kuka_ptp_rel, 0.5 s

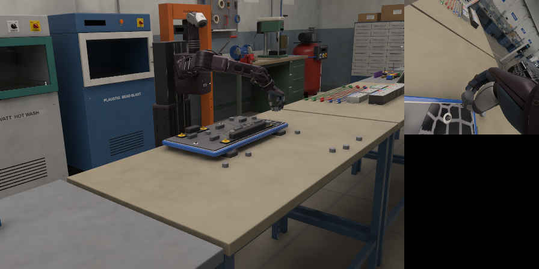R joints 107 47 -117 96 102 -37 -2, 554 -135 102, 1 0 -100, 69 72 1, 18, tips 12 23 105, 21 54 105, 5 54 105, -8 34 53, -17 33 47. Torso joints 627. Base. Camera 1048 -1898 468, -44 86 -26, 89 45 -3

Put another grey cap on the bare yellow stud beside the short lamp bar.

PTP_REL {A1 7.93, A2 24.30, A3 -4.60, A4 22.59, A5 -7.80, A6 -5.57, A7 0.55}
GRIP(3.4)
SET_thumb({thumb_x 0.9, thumb_y 0.9, thumb_z -0.2})
SET_ring({ring_x -0.9, ring_y 0.9, ring_z -0.9})
SET_torso({t1 1.0})
